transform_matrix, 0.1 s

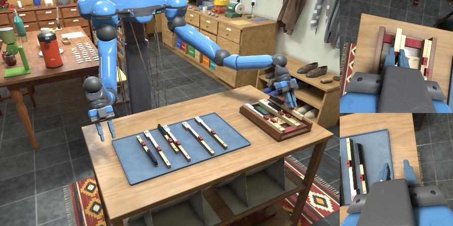R 653 -394 128, 61 1 -79, 2 -100 0, 34. L 796 475 119, 61 -2 -79, -2 -100 1, 12. Base. Camera 1559 -524 775, -78 35 -52, 43 90 -2
right matrix: 0.791 0.020 0.611 0.653 0.014 -1.000 0.014 -0.394 0.612 -0.003 -0.791 0.128; gripper: 0.034
left matrix: 0.792 -0.021 0.610 0.796 -0.012 -1.000 -0.019 0.475 0.611 0.008 -0.792 0.119; gripper: 0.012
base: 0.000 0.000 0.000

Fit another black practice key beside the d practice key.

right matrix: 0.791 0.020 0.611 0.653 0.013 -1.000 0.015 -0.395 0.611 -0.003 -0.791 0.128
left matrix: 0.791 -0.018 0.612 0.799 -0.012 -1.000 -0.015 0.494 0.612 0.005 -0.791 0.118; gripper: 0.000
